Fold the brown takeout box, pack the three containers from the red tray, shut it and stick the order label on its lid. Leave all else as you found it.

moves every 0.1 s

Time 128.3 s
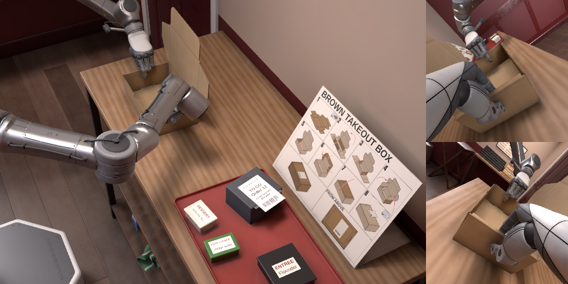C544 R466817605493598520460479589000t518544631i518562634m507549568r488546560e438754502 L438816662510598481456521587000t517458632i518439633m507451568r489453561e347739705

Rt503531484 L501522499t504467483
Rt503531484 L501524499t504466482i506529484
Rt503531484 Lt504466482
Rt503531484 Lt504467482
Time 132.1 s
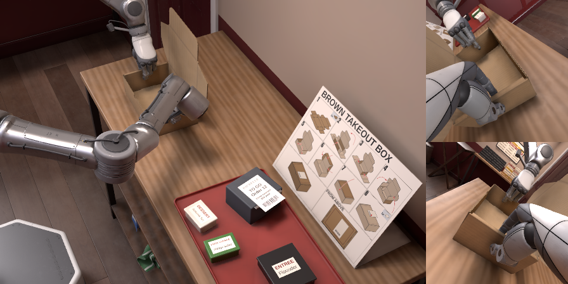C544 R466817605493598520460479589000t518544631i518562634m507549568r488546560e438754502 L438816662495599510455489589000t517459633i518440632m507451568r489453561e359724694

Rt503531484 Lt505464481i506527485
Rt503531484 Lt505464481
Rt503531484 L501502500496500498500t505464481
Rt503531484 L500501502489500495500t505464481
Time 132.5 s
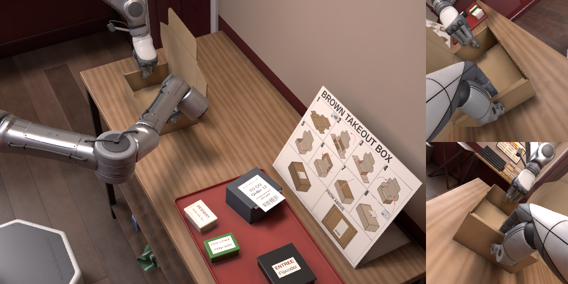C544 R466817605493598520460479589000t518544631i518562634m507549568r488546560e438754502 L438816662495599511455488589000t517459633i518440632m507451568r489453561e359723694

Rt503531484 L499501503484500492500t505463481
Rt503531484 L499502504482500490500t505464481
Rt503531484 L499502504481500490500t505464481i506528485
Rt503531484 L499502504481500491500t504465481
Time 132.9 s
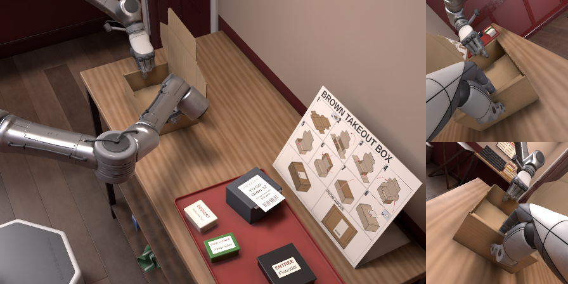C544 R466817605493598520460479589000t518544631i518562634m507549568r488546560e438754502 L438816662506599490455511589000t517458632i518439633m507451568r489453561e349736703

Rt503531484 L499503504481500491500t504466482i506530484
Rt503531484 L499503504481500490500t504467482i506531483
Rt503531484 L499503503481500490500t504468483i507532482
Rt503531484 L499503503481500490500t503469483i506533481
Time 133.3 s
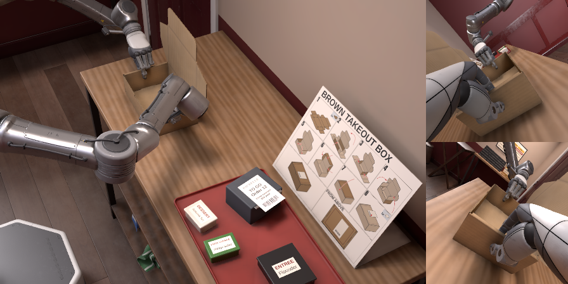C544 R466817605493598520460479589000t518544631i518562634m507549568r488546560e438754502 L437816663519591462459542581000t518456632i518437634m507451568r489453561e341751707

Rt503531484 L500502502484500492500t503470484i506533481
Rt503531484 Lt503470484
Rt503531484 L501500499499500500500t503470485
Rt503531484 L502499498507500504500t503470485
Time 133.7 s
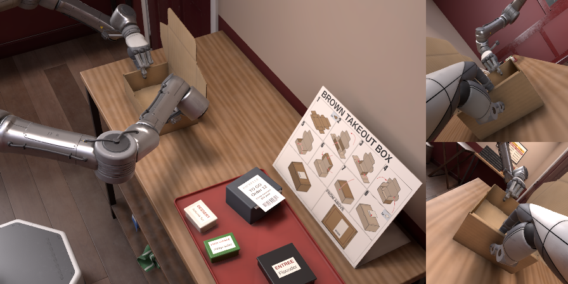C544 R466817605493598520460479589000t518544631i518562634m507549568r488546560e438754502 L437816663524585453462553576000t518456631i518435634m507451568r489453561e339757707

Rt503531484 L502498496511500506500t503470485
Rt503531484 L503498495513500507500t503470485i506535481
Rt503531484 L503499495514500508500t503470485
Rt503531484 L503499495515500508500t503469484
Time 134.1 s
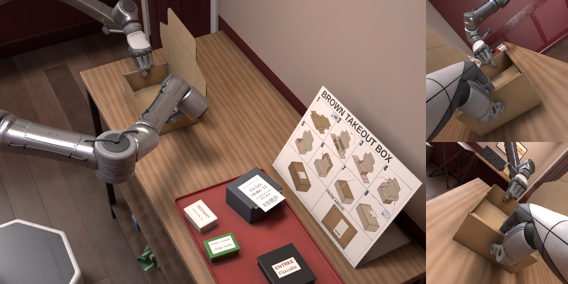C544 R466817605493598520460479589000t518544631i518562634m507549568r488546560e438754502 L438816663515594471457533584000t518457632i518437634m507451568r489453561e344746706

Rt503531484 L503500496512500506500t503468483i506533481
Rt503531484 L502500498506500503500t504468483i506532482
Rt503531484 Lt504467483i506531482
Rt503531484 Lt504467483
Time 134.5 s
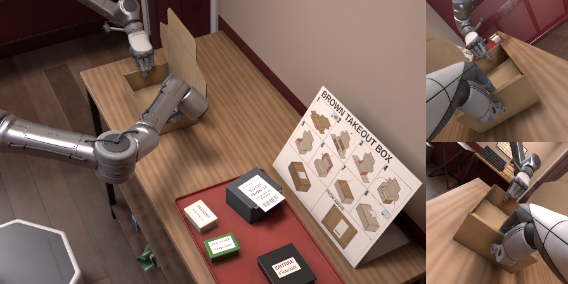C544 R466817605493598520460479589000t518544631i518562634m507549568r488546560e438754502 L438816662510598481456521587000t517458632i518438634m507451568r489453561e347739705

Rt503531484 Lt504467483
R501501500500500500500t503531484 Lt504467483
Rt503531484 Lt504467483
Rt503532484 Lt504467483
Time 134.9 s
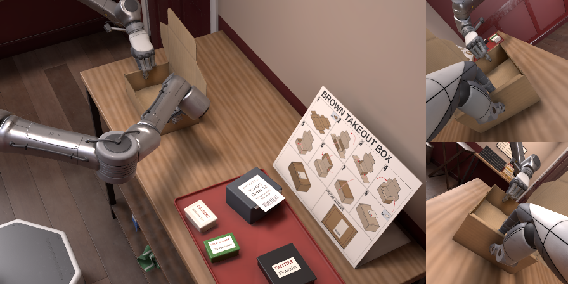C544 R466816605492598520460479589000t518544631i518562634m507549568r488546560e438754501 L439816663510598481456521587000t517458632i518438633m507451568r489453561e347739705

Rt504532483 Lt504467483
Rt504532483 Lt504467483
Rt504532483 Lt504467483
R499499499t504532483 Lt504467483
Rt504532483 Lt504467483
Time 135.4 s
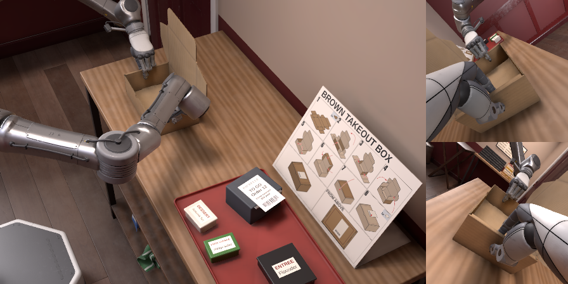C544 R467816605493598520460479589000t518544631i518562635m507549568r488546560e438753501 L438816662510598481456521587000t517457632i518438633m507451568r489453561e346739705

Rt504532483 Lt504467483
Rt504532483 Lt504467483
Rt503529486i505468483 Lt503471486i506529484
Rt501514495i502485494 Lt501486495i502514495
Rt500499500i500501500 Lt500501500i501500500
Li500499500
hold
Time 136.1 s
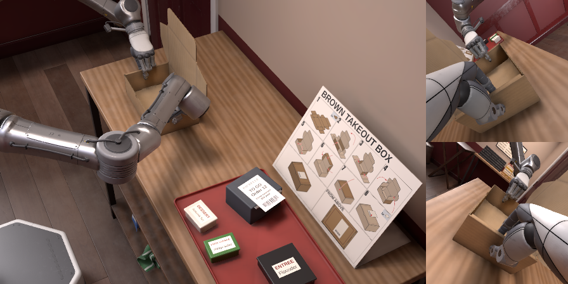C544 R467816605493598520460479589000t517541632i518565635m507549568r488546560e438753501 L438816662510598481456521587000t517460633i518436634m507451568r489453561e346739705

Rt500500499i500500499 Lt500500499i500500499
Rt500499500i500501500 Lt500501500i500499500
Rt499493500i500505500m500500502r500499502 Lt499506500i500494500m500500502r500501502
Rt498489502i499508501m500499506r500499505 Lt498511501i499491501m500499504r500502505
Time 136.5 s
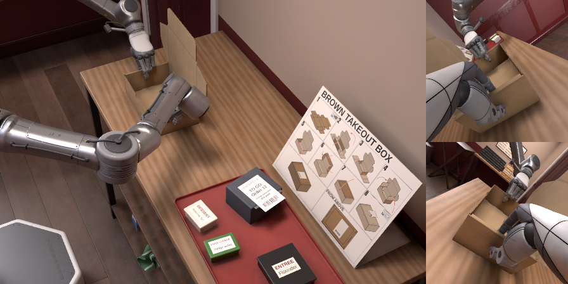C544 R466816605493598520460479589005t517537632i518568635m507549569r488546561e438753501 L438816662510598481456521587005t516463633i518433634m507451569r489454562e346739705

Rt498490502i498506500m500498508r501497507 Lt498510501i499492501m500500505r500503507
Ri498502500m500499508r501498507 Lt499506501i499495501m500502509r500502507
R497500499499500501500t499495501i499503500m500500502r501499505 L499499499t499506501i499494501m499502509r500501505
R495501499t499493500i500507500m500500503r500500504 L499497499t499508501i500492501m499500507r500500503
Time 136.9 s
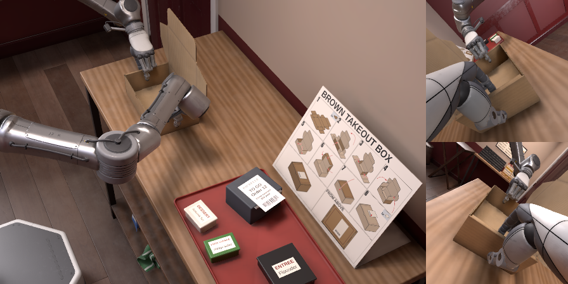C544 R466816605492598520460479589015t515529634i516573635m507547576r489543569e438753501 L438816662510598481456521587017t515472634i516425635m507453576r489456569e346739705

R496495497t499492500i500508500m499500504 L498491500m499500506r500500502
R498485495m499499506 L498483502i500498500m500499506
R500474494m499501505 L496473504m500500502
R501467493m500501501 L495467505t500500499i499502500m500500499
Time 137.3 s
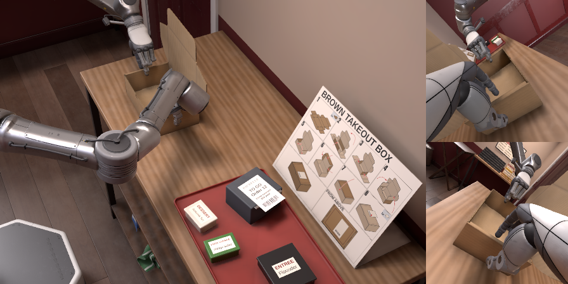C544 R466809603492598519460479589027t514521634i516581635m506547581r489543571e438751499 L438808664510598481456521587026t514479634i517419636m506453583r489456571e345735706

R499462488492501496500t500496500i500503500e502468496 L493462510502495501500t500503500i500498500
R497459479482502492500t499493500i500506500 L490460515503489503500t499506500i500494500m500500498
R500466465482502492500t499490500i500509500 L482466524504486504500t499508500i500492500
R507480452t498489500i500510500 L475478532504486504500
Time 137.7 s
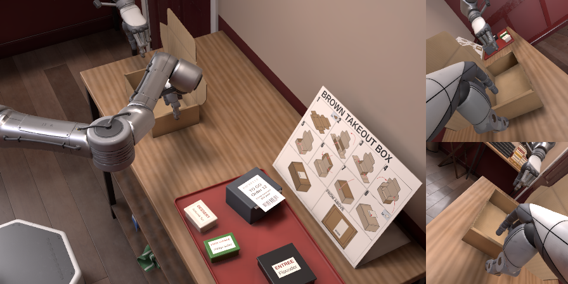C544 R466795591501600500461500592039t512513634i516589635m506547581r489544571e438735494 L432794672508599487443515581035t513485634i516413636m506453580r489456571e337722709

R515494442t498489500i500511500e489493467 L472488537504487504500
R519500439i500507500e488496468 L473491537504487503500
R520503439e488498471 L472492538504487503500
R518502441t500499500 L471493538504487504500
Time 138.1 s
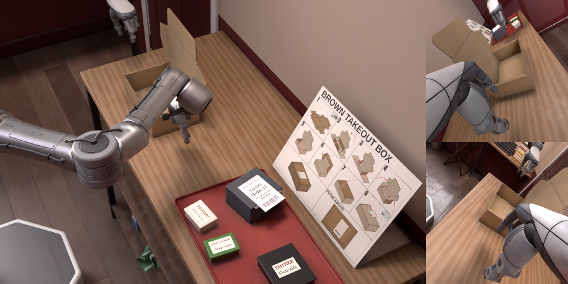C544 R474795567500600501461500592052t511504634i516597635m506547581r489544571e432733480 L421790688506600494428508569038t512487634i516412636m506453580r489456571e323714713

R518501441499501500500 L479493528503490503500
R518502440 L489497512
R519502441e490500483
R519502441e492497487
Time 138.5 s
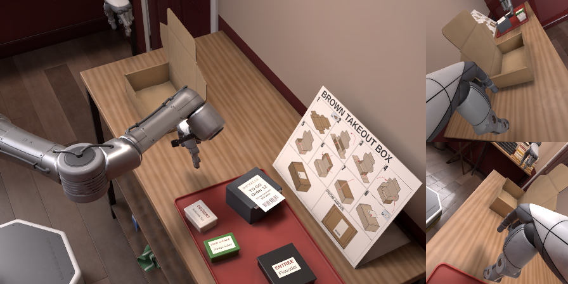C544 R482796543501600500462500593052t511504634i516597635m506547581r489544571e427732469 L417789693504600496423506564038t512487634i516412636m506453580r489456571e317710714

R518502441
R518500441
R515500450
R511500462
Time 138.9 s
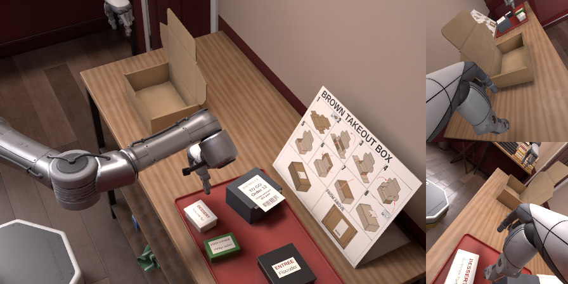C544 R489797520501600500462500593052t511504634i516597635m506547581r489544571e423732464 L417789693504600496423506564038t512487634i516412636m506453580r489456571e317710714

R505501478501500495500
R500500490504501488500
R497499497504500488500
R496498500503500494500
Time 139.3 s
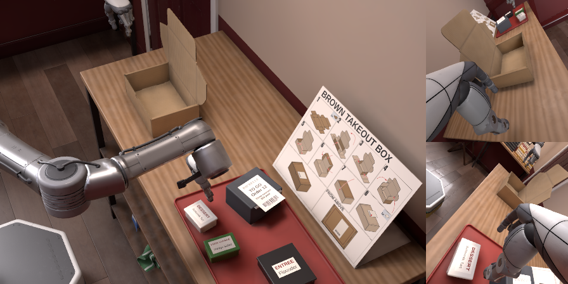C544 R490797516513599505462501593052t511504634i516597635m506547581r489544571e418731458 L417789693504600496424506564038t512487634i516412636m506453580r489456571e317710714

hold
L500500501
hold
hold
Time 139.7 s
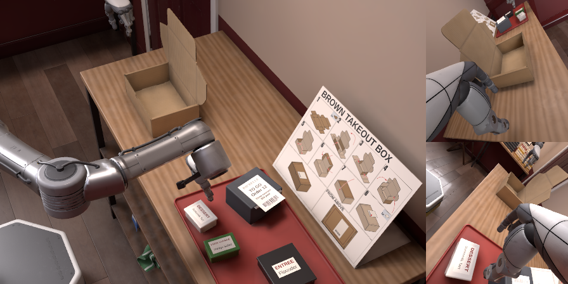C544 R490797517513599505463500593052t511504634i516597635m506547581r489544571e418731457 L418789693504600496424505564038t512487634i516412636m506453580r489456571e317710714

hold
R498497499 L496497500
hold
hold
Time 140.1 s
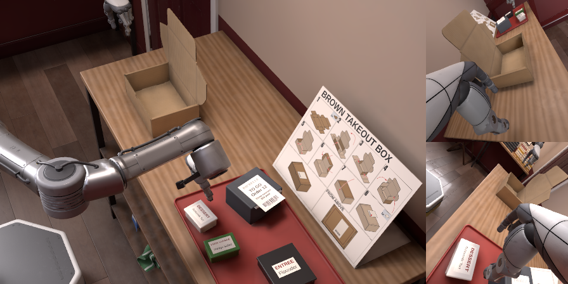C544 R490797516513599505463500593052t511504634i516597635m506547581r489544571e418731457 L417789693504600496424506564038t512487634i516412636m506453580r489456571e317710714

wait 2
L498499502 B500499500
L496499504 B500497500
L495499505 B500495499
L495499506 B500493499
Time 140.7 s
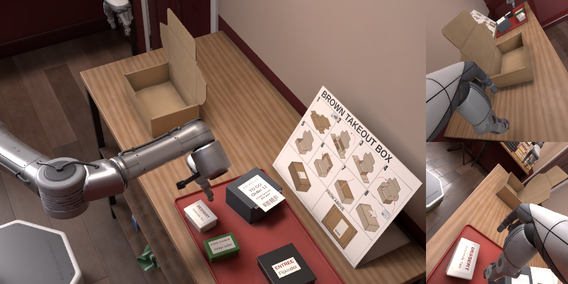C544 R490796516513599505463500593052t511504634i516597635m506547581r489544571e418731456 L417789694504600496424506564038t512487634i516412636m506453580r489456571e316710713

L494499508 B500491499
L493499510 B500490499
L492499512 B500488498
L491499513 B500487498
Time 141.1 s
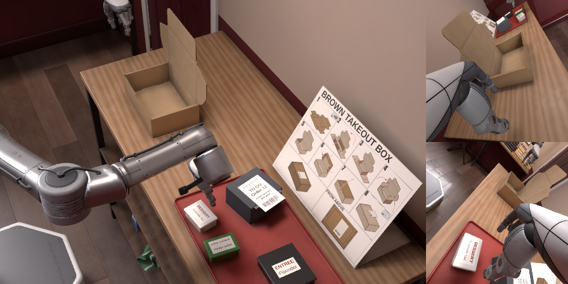C544 R492797511513599505463500593052t511504634i516597635m506547581r489544571e420731452 L417789693504600496424506565038t512487634i516412636m506453580r489456571e316711710

R499499500 L490499515500499500500 B500485498
L490499515 B500485498
L489499516 B500484498
L489499517 B500483497
